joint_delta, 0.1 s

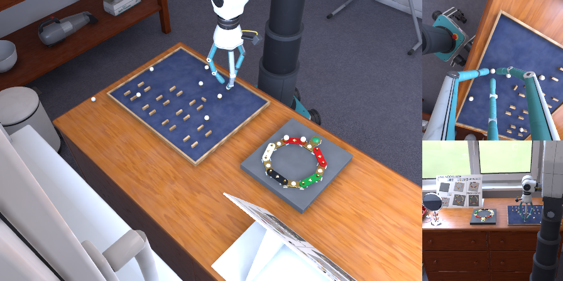R joints -34 20 2 132 18 -97 86, 211 -340 41, 0 0 -100, 27 -96 0, 20, tips 0 -17 199, 14 8 199, -14 9 200. Torso joints 548. Base. Camera 998 -736 837, -58 24 -78, 42 91 -3

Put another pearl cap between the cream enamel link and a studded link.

R503500498497500500500500t500500500i500500500m500500500 B500500500
